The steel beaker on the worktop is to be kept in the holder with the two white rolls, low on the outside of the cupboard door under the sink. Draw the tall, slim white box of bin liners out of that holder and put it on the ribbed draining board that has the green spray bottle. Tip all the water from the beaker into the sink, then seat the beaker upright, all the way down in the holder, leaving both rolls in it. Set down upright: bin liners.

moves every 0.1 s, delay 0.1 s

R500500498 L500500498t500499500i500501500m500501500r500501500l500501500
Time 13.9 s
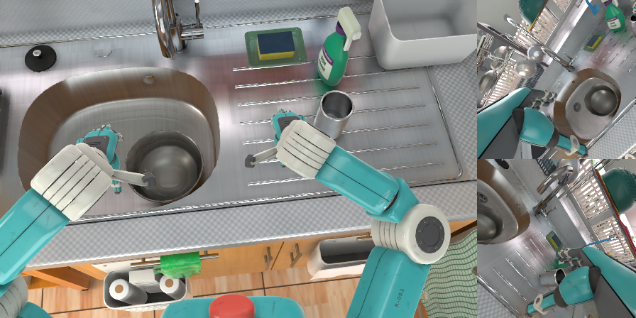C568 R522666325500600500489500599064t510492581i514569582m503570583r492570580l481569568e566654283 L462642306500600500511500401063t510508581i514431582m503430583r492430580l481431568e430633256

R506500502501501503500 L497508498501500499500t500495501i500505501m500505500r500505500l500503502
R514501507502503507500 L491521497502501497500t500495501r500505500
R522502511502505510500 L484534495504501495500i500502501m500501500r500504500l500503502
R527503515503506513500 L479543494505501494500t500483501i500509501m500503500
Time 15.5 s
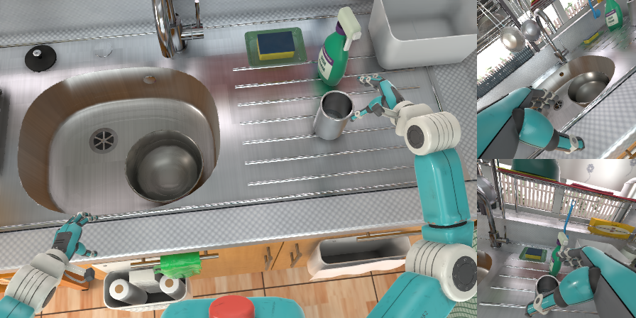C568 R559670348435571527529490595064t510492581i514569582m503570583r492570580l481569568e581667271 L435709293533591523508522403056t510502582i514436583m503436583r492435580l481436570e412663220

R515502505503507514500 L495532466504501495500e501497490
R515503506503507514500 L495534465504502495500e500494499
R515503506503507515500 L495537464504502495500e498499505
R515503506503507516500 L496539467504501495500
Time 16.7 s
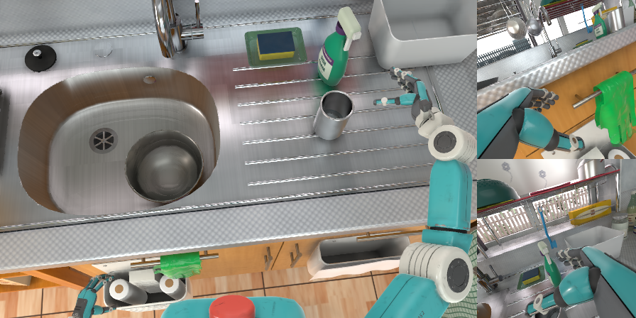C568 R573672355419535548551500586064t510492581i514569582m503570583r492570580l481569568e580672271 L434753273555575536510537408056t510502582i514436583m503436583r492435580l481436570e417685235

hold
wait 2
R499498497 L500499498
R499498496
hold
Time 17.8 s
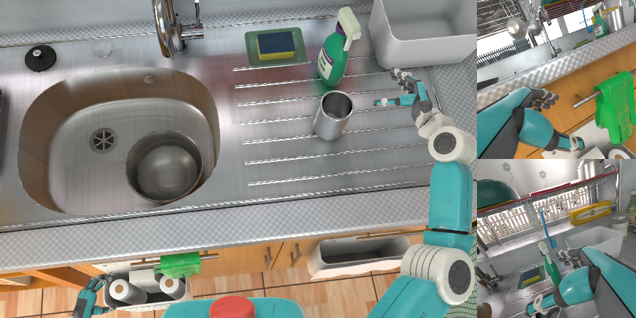C568 R573672355419535548551500586064t510492581i514569582m503570583r492570580l481569568e581672271 L434753273555575536510537408056t510502582i514436583m503436583r492435580l481436570e417685235

R500515498e496520504 L500515499e499517494
R500520499e496524504 L500519499e500522494
R499524499e496526503 L500524499e502526496
R500524498e497526503 L500524499e502526498
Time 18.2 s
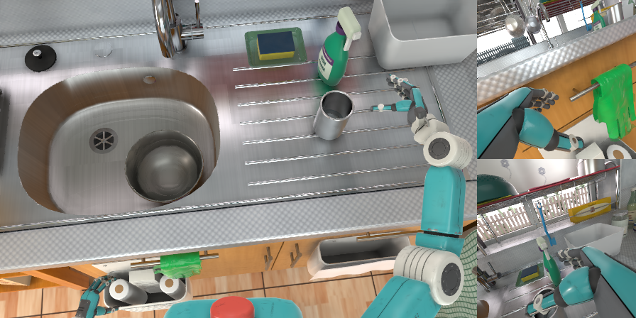C568 R573678355419535548551500586064t510492581i514569582m503570583r492570580l481569568e580680272 L434760273555575536510537408056t510502582i514436583m503436583r492435580l481436570e417692232

R500523498e498525503 L501523499e501525498
R499521498e498524503 L501521499e500523498
R499519498e498523503 L500519499e500521498
R500519498e498522503 L500519499e500521499
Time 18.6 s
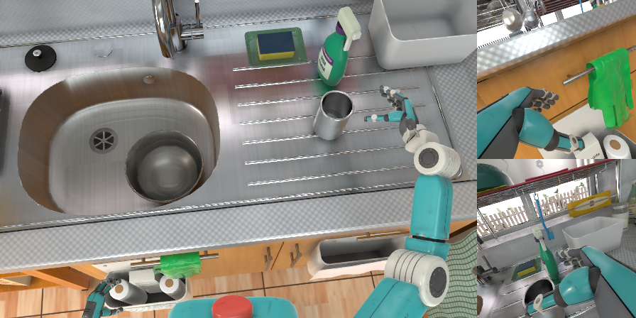C568 R573687355419535548551500586064t510492581i514569582m503570583r492570580l481569568e580690272 L434769273555575536510537408056t510502582i514436583m503436583r492435580l481436570e417702231

R500519498e498522503 L500519499e500521499
R500518498e498522503 L500519499e500520499
R500519498e498522503 L500519499e500521499
R500519499e499521503 L500519499e500520499
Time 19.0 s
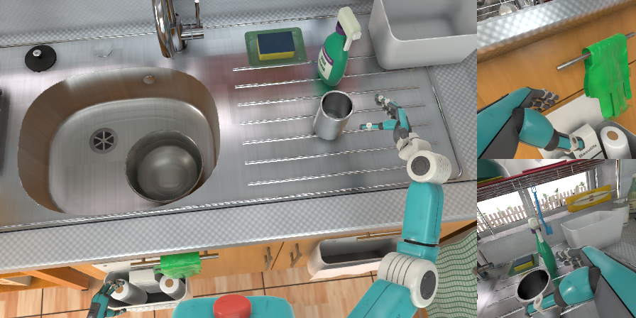C568 R573696355419535548551500586064t510492581i514569582m503570583r492570580l481569568e579700272 L434777273555575536510537408056t510502582i514436583m503436583r492435580l481436570e417710230

R499519499e499522503 L500519499e499521499
R499520498e498524503 L500520499e500522499
R500519498e498523503 L500520499e500521499
R500519498e498522503 L500519499e500521499
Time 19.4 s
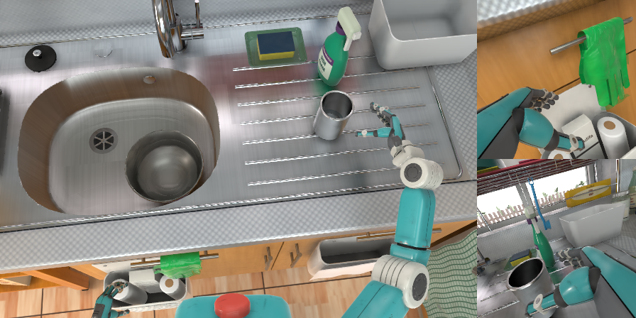C568 R572705355419535548551500586064t510492581i514569582m503570583r492570580l481569568e579710273 L434787273555575536510537408056t510502582i514436583m503436583r492435580l481436570e417719229

R500518498e498522503 L500518499e500520499
R500518498e498522503 L500518499e500520499
R500517498e498522503 L500517500e499519499
R500513498e498520504 L501513500e497516498
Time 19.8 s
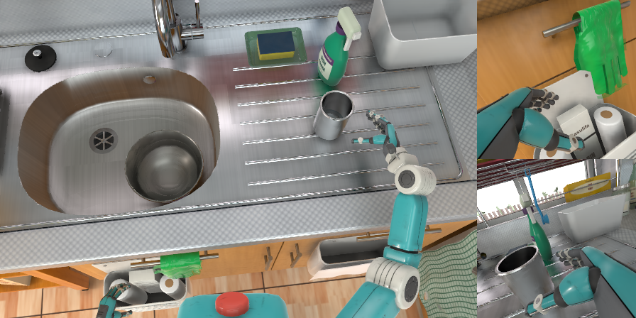C568 R573713355419535548551500586064t510492581i514569582m503570583r492570580l481569568e579719273 L434794273555575536510537408056t510502582i514436583m503436583r492435580l481436570e417728229

R500507498e498514504 L501508499e498511497
Re498506503 Le499505498
R500499498 L500500499
hold
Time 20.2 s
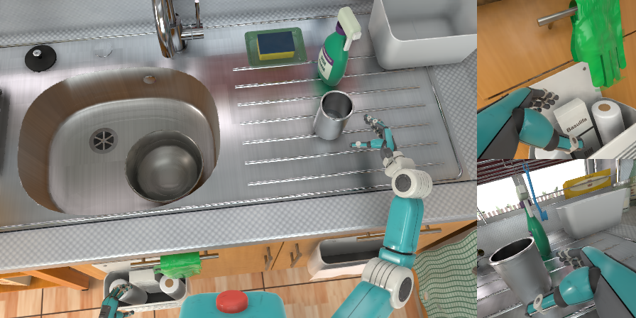C568 R573717355419535548551500586064t510492581i514569582m503570583r492570580l481569568e579726274 L434799273555575536510537408056t510502582i514436583m503436583r492435580l481436570e416732227

hold
hold
Rt500498499i500502499
Rt500493497i500508496m500505498r500503499l500501499
Rt500488493i500514492m500511494r500509496l499505497
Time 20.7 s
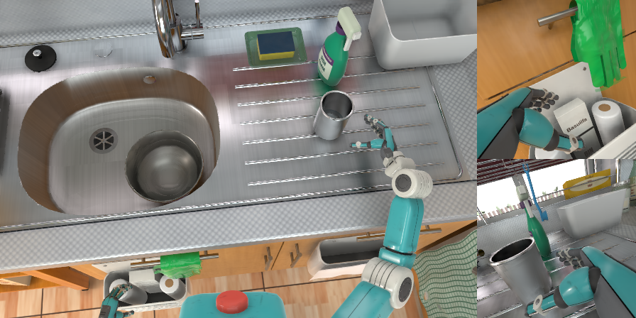C568 R573717355419535548551500586064t510492581i514570582m503570583r492570580l481569568e579725274 L434799273555575536510537408056t510502582i514436583m503436583r492435580l481436570e416732227

Rt500486491i500515490m500513492r500514491l499510492
Rt500490492i500511492m500512491r500514490l499511491
Rt500494494m500508493l499510490
Ri500502498m500505496r500505496
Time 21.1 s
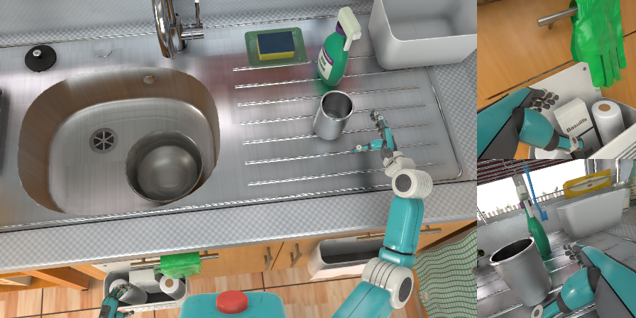C568 R573717355419535548551500586064t510477572i514587572m503585574r492585571l481578560e579725274 L434799273555575536510537408056t510502582i514436583m503436583r492435580l481436570e416732227

Rr500502498
R499500499l499502498
R495501501l500501499
R491503504
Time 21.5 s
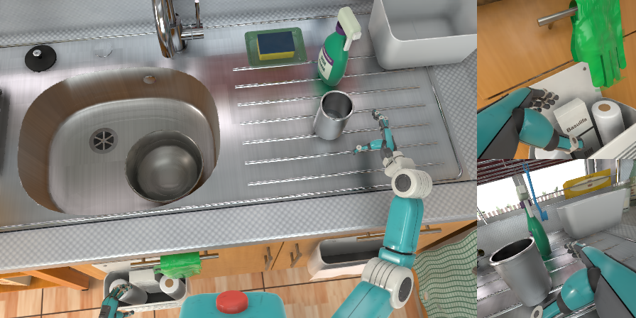C568 R572717355419535548551500586064t510475570i514587570m502588571r492588568l479583555e579725274 L434799273555575536510537408056t510502582i514436583m503436583r492435580l481436570e416732228

R486504508500500501500
R483505510
R482504510
R483503509
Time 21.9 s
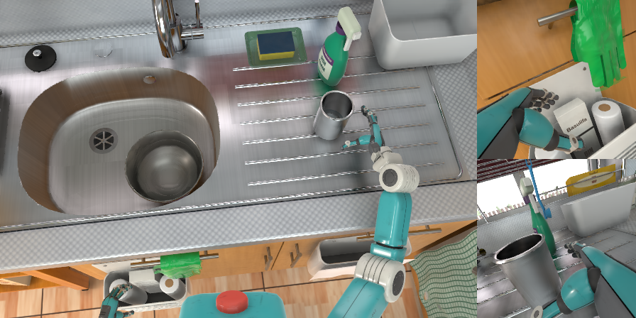C568 R566719359419534548551500586064t510475570i514587570m502588571r492588568l479583554e576726277 L434799273555575536510537408056t510502582i514436583m503436583r492435580l481436570e416732228

R485502508
R486501507
R488500505
R491499504
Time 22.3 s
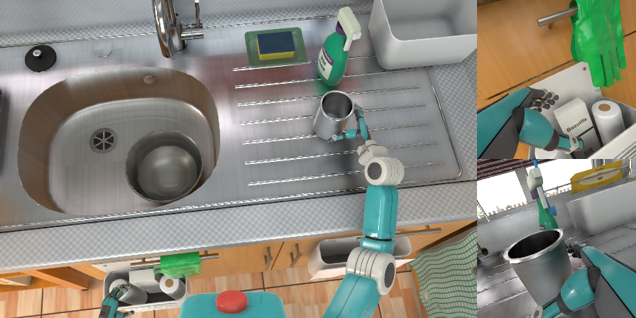C568 R560720363419534548551500586064t510475570i514587570m502588571r492588568l479583554e572726280 L434799273555575536510537408056t510502582i514436583m503436583r492435580l481436570e416732227

R494499502
hold
hold
hold
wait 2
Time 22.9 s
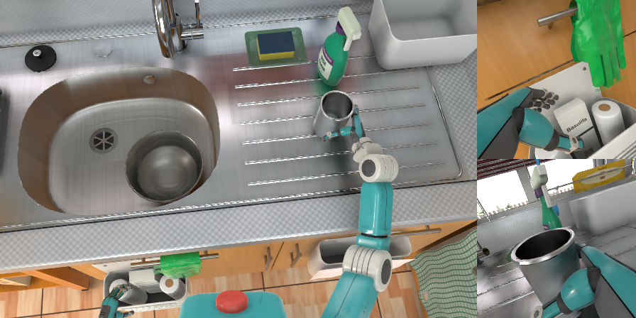C568 R558720364419534548551500586064t510475570i514588570m502588571r492588568l479583554e570726281 L434799273555575536510537408056t510502582i514436583m503436583r492435580l481436570e416732227

R501500498
hold
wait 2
Rt500504504i500494504m500495504r500495504l501496505
hold
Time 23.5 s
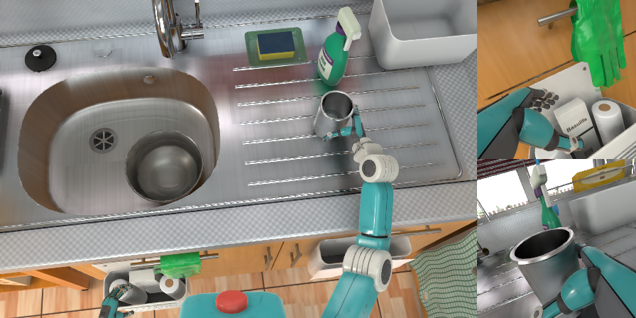C568 R558720364419534548551500586064t510475570i514588570m502588571r492588568l479583554e570726281 L434799273555575536510537408056t510502582i514436583m503436583r492435580l481436570e416732227

Ri500494504m500495504r500495504l501496505
Rt500502502i500499501m500494504r500495504l501496504
Ri500501499m500494503r500495504l501496504
Rt500502501m500494503r500494504l501496504
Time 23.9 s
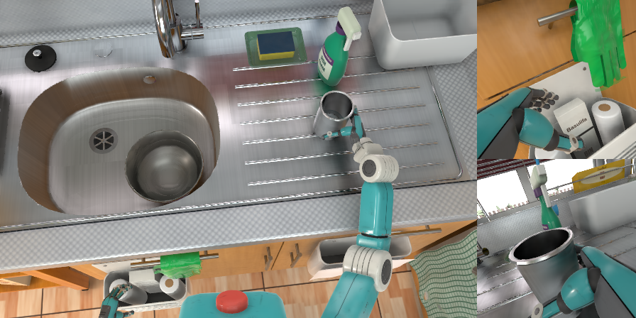C568 R558720364419534548551500586064t510479574i514582574m503583575r492583573l481579559e570726281 L434799273555575536510537408056t510502582i514436583m503436583r492435580l481436570e416732227

Rt500503502m500495503r500494504l500495504
Rt500504503i500501500m500501500r500494503
Rt500504503i500501500m500502499r500494503l500492505
Rt500504502r500493502l500495504
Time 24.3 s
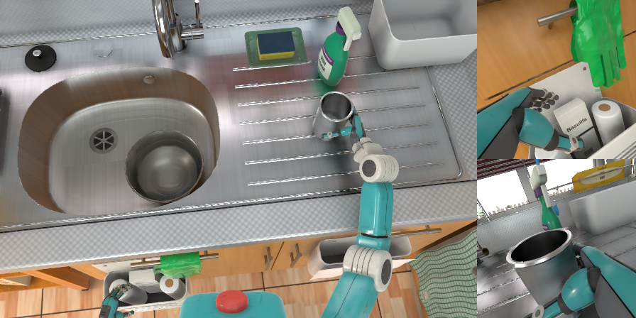C568 R558720364419534548551500586064t510483576i514583573m503577579r492575578l481572565e570726281 L434799273555575536510537408056t510502582i514436583m503436583r492435580l481436570e416732227

Rt500503501r500499500
Rt500504502l500498501
Rl500496502
Rl500495502
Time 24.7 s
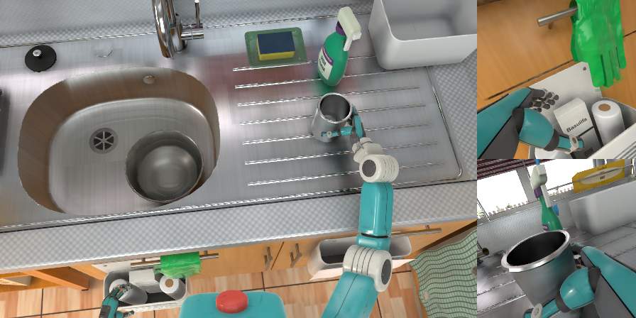C568 R558720364419534548551500586064t510487579i514584573m503579578r492572579l482566569e570726281 L434799273555575536510537408056t510502582i514436583m503436583r492435580l481436570e416732227

Rt500507503l500499500
Rl500502499
Rt500511503i500495503m500497501r500502499l500511493
Rt500509502
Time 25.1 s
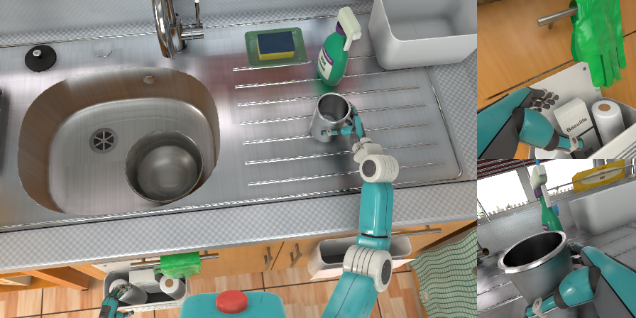C568 R558720364419534548551500586064t510492581i514584573m503579578r492573579l482563571e570726281 L434799273555575536510537408056t510502582i514436583m503436583r492435580l481436570e416732227

Rt500508502i500495503m500497501r500501500
Rt500508501i500496502m500498501r500499500
Rt500508501i500496502m500498501l499502499
Rt500509501i500496502m500497501r500498501l499501499
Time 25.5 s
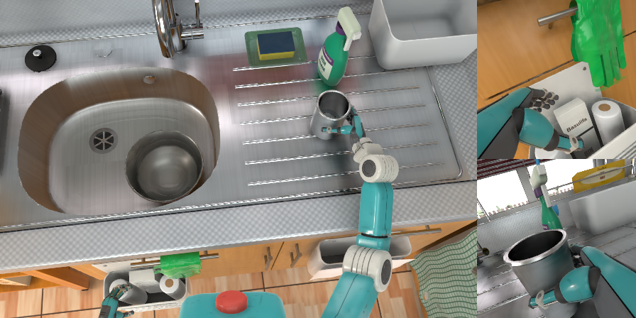C568 R558720364419534548551500586064t510499583i514578577m503576579r492575578l482571566e570726281 L434799273555575536510537408056t510502582i514436583m503436583r492435580l481436570e416732228

Rt500510501i500496501m500496501r500498501
R501497498t500512501i500496501m500496501
R501493498t500513501m500496501r500496501l500499501
R501489498t501515501i500496502m500495501l500499501
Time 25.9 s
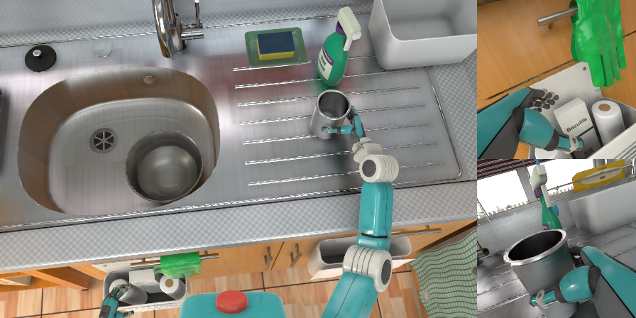C568 R558720364419534548551500586064t510500583i514576577m503576579r492575578l482572565e570726281 L434799273555575536510537408056t510502582i514436583m503436583r492435580l481436570e416732228

R500487498t501515500i500495502
R500488498t501514500i500494502m501494501
R500493498501500500500t501513499i500493502m501493501
Rt500504500i500496502m500496502r500501500l500499501
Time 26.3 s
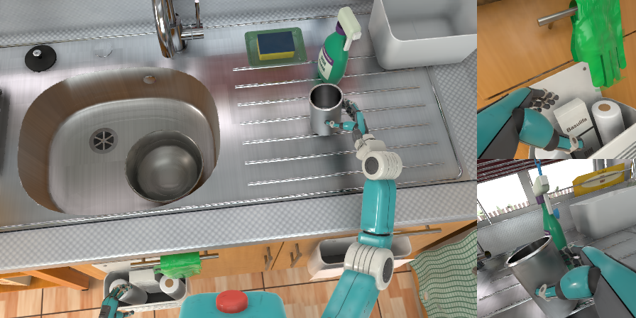C568 R558716364419534548551500586050t510512584i514572579m502572580r492571579l482571566e571724282 L434799273555575536510537408056t510502582i514436583m503436583r492435580l481436570e416732227

R500499498t500493500i500501501m500500502r500499501
Rt500502497i500490504m500489502r500501500
Rt500507496i500486503m500485501l500499501
Rt500510497m500486500
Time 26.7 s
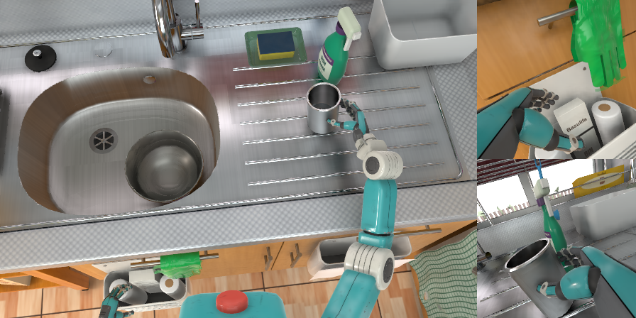C568 R559715364419534548551500586045t510513584i514569581m503567582r492571579l482570567e571724282 L434799273555575536510537408056t510502582i514436583m503436583r492435580l481436570e416732228

Ri500492500l500499501
Rt500505499i500494500m500495500
hold
Rt501504499i500496500m500496500
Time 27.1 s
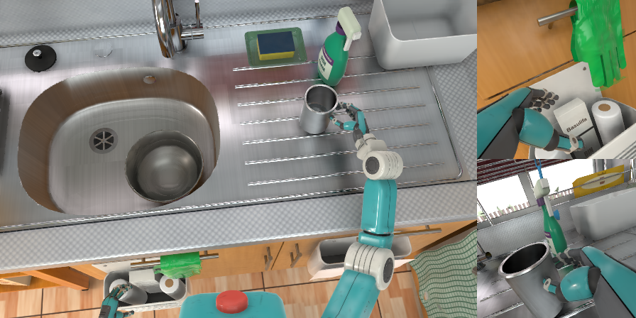C568 R559715364419534548551500586023t510522581i514556583m503554582r491572579l482569567e571724282 L434799273555575536510537408056t510502582i514436583m503436583r492435580l481436570e416732227

hold
R500500498t500500501m500499500
R501500497t499485504i500510499m500511500r500505498l499504497
R503499497t499463499i500526493m500525496r500510494l498511491
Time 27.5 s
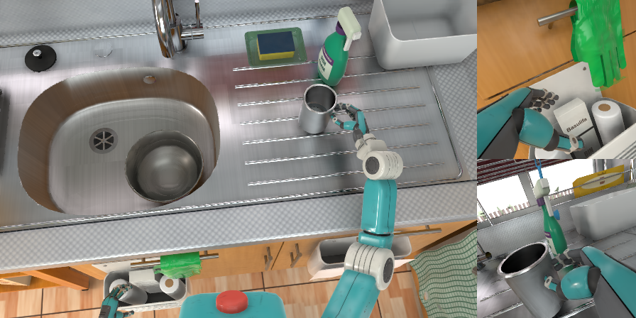C568 R559715364419534548551500586015t511526580i513552583m503549582r491572579l482569568e571724282 L434799273555575536510537408056t510502582i514436583m503436583r492435580l481436570e416732227

Rt499455490i500532488m500534489r500512492l498512489
Rt500464486i500524488m500525490l498511489
R500500498t500481489m500515492r500507494l499506493
Rt501494495
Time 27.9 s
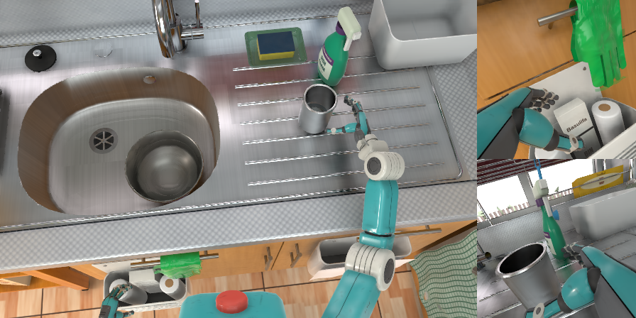C568 R559715364419534548551500586064t509482576i514583573m503582574r491584572l480580558e571724282 L434799273555575536510537408056t510502582i514436583m503436583r492435580l481436570e416732227

Rt501498498
Re504495499
R500499498e509490497
Re510487497
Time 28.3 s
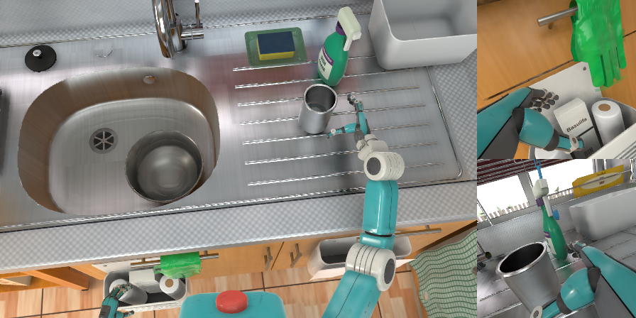C568 R559715364419534548551500586064t510475570i514587570m503587571r491588568l479583554e572723281 L434799273555575536510537408056t510502582i514436583m503436583r492435580l481436570e416732227

Re509487496
Re506489499
Re505488499
Re504488500
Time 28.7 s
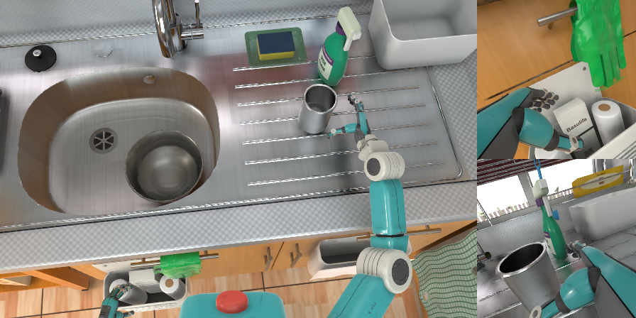C568 R559715364419534548551500586064t511475570i514587570m503587571r491588568l479583554e576718279 L434799273555575536510537408056t510502582i514436583m503436583r492435580l481436570e416732227

Re504487498
Re502489501
Re501490500
R500500498
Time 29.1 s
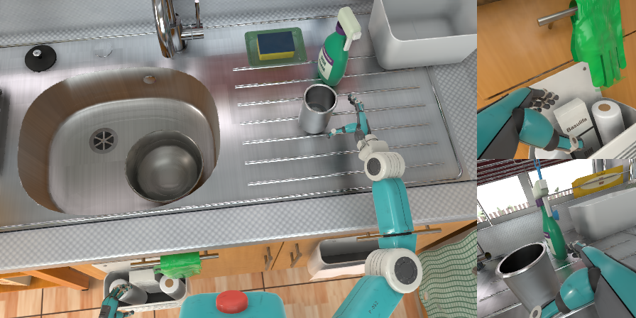C568 R559715364419534548551500586064t511475570i514587570m503587571r491588568l479583554e579713278 L434799273555575536510537408056t510502582i514436583m503436583r492435580l481436570e416732227

hold
hold
hold
R499501498502500503500
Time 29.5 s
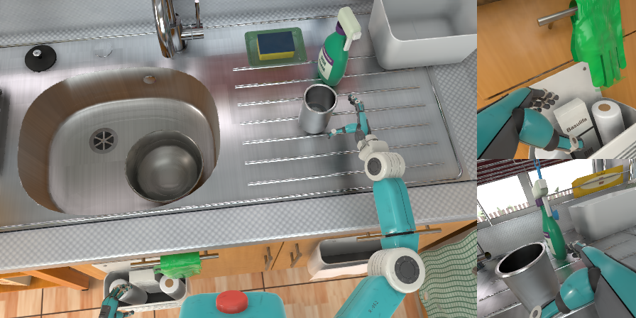C568 R559715364419534548551500586064t511475570i514587570m503587571r491588568l479583554e579711278 L434799273555575536510537408056t510502582i514436583m503436583r492435580l481436570e416732228

R498503498505500508500
R497506497507500511500
R497507497507500513500
R498506497506500512500
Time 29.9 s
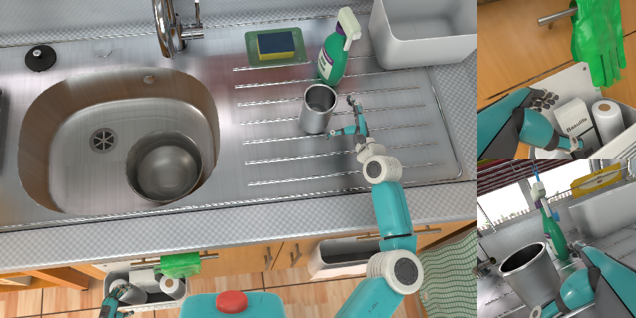C568 R559716363416523550551499586064t511475570i514587570m503587571r491588568l479583554e579715277 L434799273555575536510537408056t510502582i514436583m503436583r492435580l481436570e416732228

R498505497505500510500
R499502498504500506500
hold
hold
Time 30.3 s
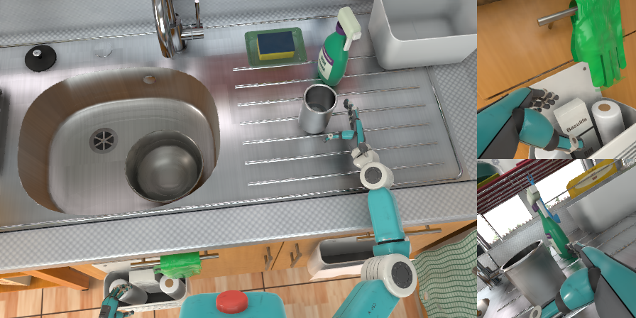C568 R558718363414507551551500586064t511475570i514587570m503587571r491588568l479583554e578721276 L434799273555575536510537408056t510502582i514436583m503436583r492435580l481436570e416732228

hold
hold
R496500500
R492500502
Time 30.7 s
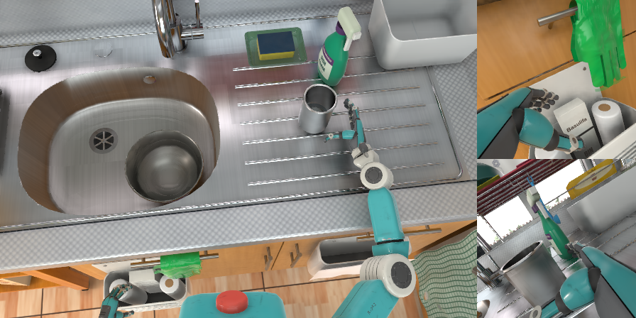C568 R558718363414507551551500586064t511475570i514587570m503587571r491588568l479583554e578721276 L434799273555575536510537408056t510502582i514436583m503436583r492435580l481436570e416732228

R490500504
R488500505
R487499505
R488500505
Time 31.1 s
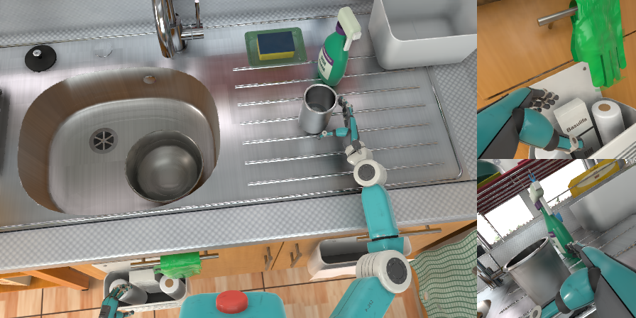C568 R554719365414507551551500586064t511475570i514587570m503587571r491588568l479583554e576721279 L434799273555575536510537408056t510502582i514436583m503436583r492435580l481436570e416732228

R490500504
R492500503
R495499501
hold
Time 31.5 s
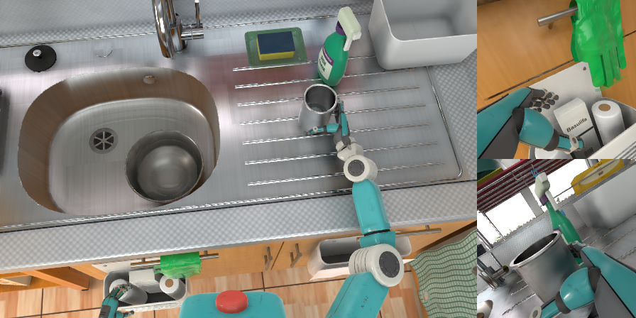C568 R550719368414507551551500586064t511475570i514587570m503587571r491588568l479583554e573721281 L434799273555575536510537408056t510502582i514436583m503436583r492435580l481436570e416732227

hold
Rt499502502i500496504m500495504r500495504l502496505
Rt499504504
Ri500496504m500495504r500496504l501496505
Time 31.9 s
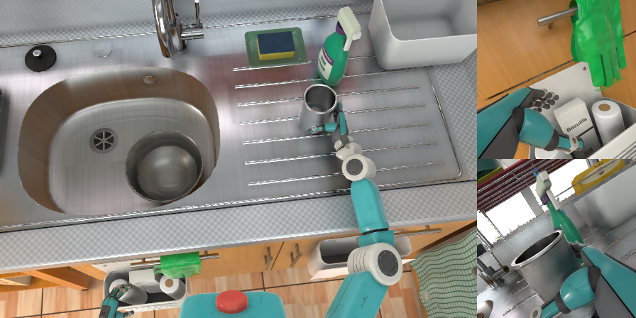C568 R549719368414507551551500586064t510475570i514586571m503586572r491587569l480583555e573721281 L434799273555575536510537408056t510502582i514436583m503436583r492435580l481436570e416732227

Rt500503502i500494504m500495503r500496504l501496504
Rt500502501i500494504m500495503r500496503l501496504
Rt500502501i500498501m500495503r500494504l500496504
Rt500503502m500496503r500494503l500495504
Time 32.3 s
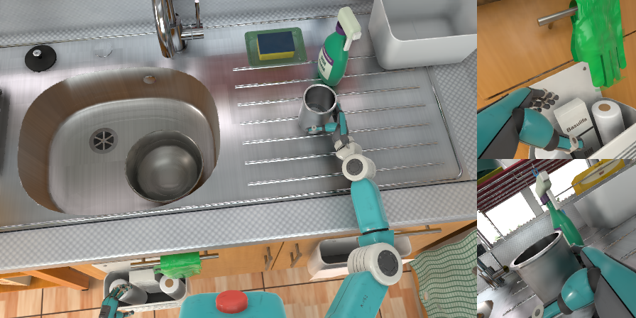C568 R549719368414507551551500586064t510479574i513581575m503580576r491582574l481578561e573721281 L434799273555575536510537408056t510502582i514436583m503436583r492435580l481436570e416732227

Rt500504503m500496503r500495503
Rt500504503m500501500r500495503l500492505
Rt500504502m500501499r500495503l500494504
Rt500504502r500499501
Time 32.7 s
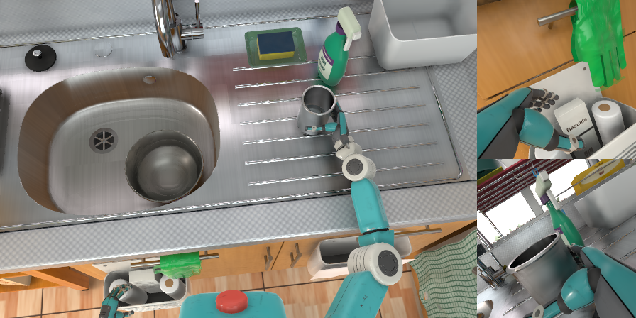C568 R549719368414507551551500586064t510484577i514580576m503576580r492575578l481571566e573721281 L434799273555575536510537408056t510502582i514436583m503436583r492435580l481436570e416732227

Rt500504502r500501499l500502499
Rt500504502
hold
Rt500505502
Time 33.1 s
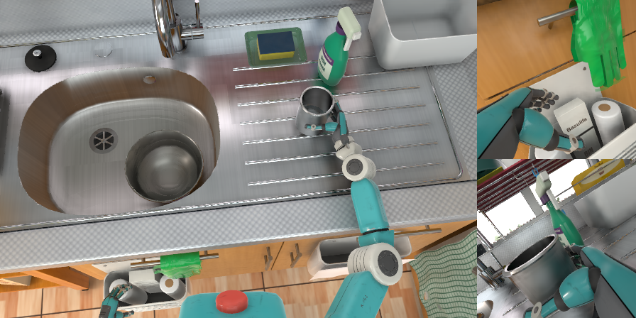C568 R549719368414507551551500586064t510488579i514580576m503577578r492574578l481570567e573721281 L434799273555575536510537408056t510502582i514436583m503436583r492435580l481436570e416732227

hold
Rt500504502
Rt500503501
Rt500499500l500501499
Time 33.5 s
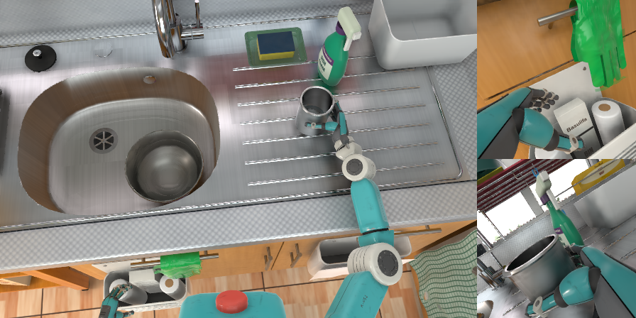C568 R549719368414507551551500586064t510492581i514580576m503577578r492574578l481570566e573721281 L434799273555575536510537408056t510502582i514436583m503436583r492435580l481436570e416732227

Rt500509502i500495502m500497501r500499500
Rt501524502i500489505m500493502r500498501
Rt502538498i500482506m500489502r500496501l500501499
Rt502538495i500483504m500490502r500495502
